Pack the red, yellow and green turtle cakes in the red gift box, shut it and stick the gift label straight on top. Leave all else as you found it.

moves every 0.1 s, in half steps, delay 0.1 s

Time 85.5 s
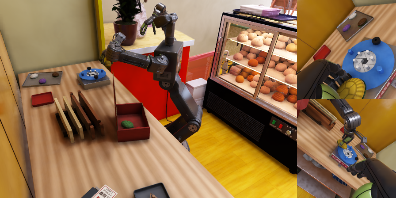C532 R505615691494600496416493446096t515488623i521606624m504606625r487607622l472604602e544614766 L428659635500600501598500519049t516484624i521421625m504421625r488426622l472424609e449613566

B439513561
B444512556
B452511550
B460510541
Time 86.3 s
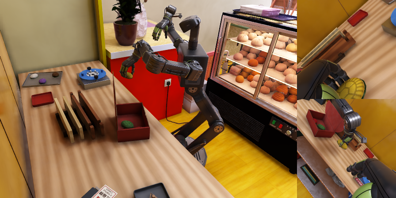C532 R528614662495600495433493426096t515488623i521606624m504606625r487607622l472604602e545615743 L468658587499600501590501544048t516484624i520421626m504421625r488426622l472424609e510613525

B499511502
B496521505
B493531509
B490540512
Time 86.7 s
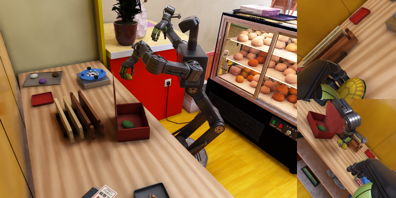C532 R526615657496600494434493425096t515488623i521606624m504606625r487607622l472604602e545614738 L467659582500600500589500545048t516484624i520421626m504421625r488426622l472424609e513613520

B488547514
B487553515
B486558517
Lt499495499m500501500 B486561518
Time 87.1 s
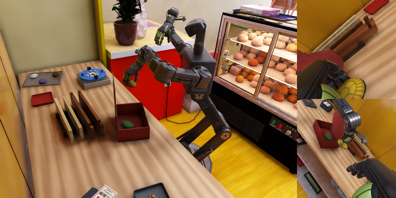C532 R531615631495600495437493422096t515488623i521606624m504606625r487607622l472604602e544614716 L476658554499600500587500549048t516484624i520421626m504421625r488426622l472424609e522613496

L502498499 B485564519
B485565519
B485564519
B485562518
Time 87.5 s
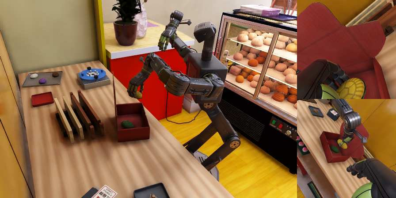C532 R537615600496600494442493419096t515488623i521606624m504606625r487607622l472604602e546614687 L486659520500600500584500554048t515484624i520421626m504421625r488426622l472424609e536613466

B486559517
B487554516
B489548514
B490540512
